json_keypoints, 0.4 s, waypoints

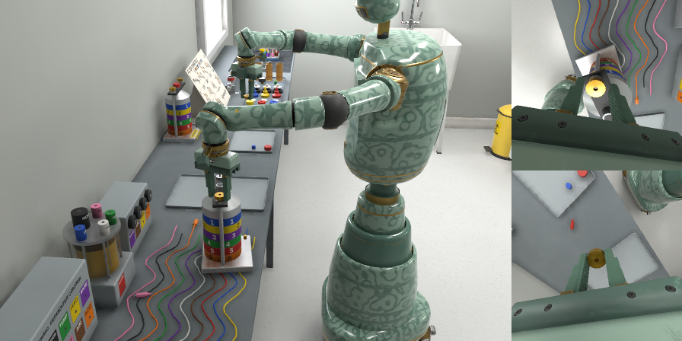R 525 -134 292, 0 1 -100, -90 44 1, 25. L 503 564 253, -3 1 -100, 92 -40 -3, 38. Base. Camera 257 1730 920, 11 -89 -45, -99 -12 -1
{"right": {"points": [524.9, -135.6, 412.3, 544.8, -144.4, 292.2, 504.3, -124.5, 292.5]}, "left": {"points": [506.7, 562.9, 372.9, 530.0, 552.1, 252.1, 476.7, 575.4, 253.8]}, "base": [0.0, 0.0, 0.000]}

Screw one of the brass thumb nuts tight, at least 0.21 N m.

{"right": {"points": [524.1, -135.3, 412.6, 533.0, -138.7, 292.5, 514.6, -129.7, 292.6]}, "left": {"points": [506.5, 563.5, 372.9, 528.4, 578.2, 252.3, 477.2, 550.6, 253.7]}}
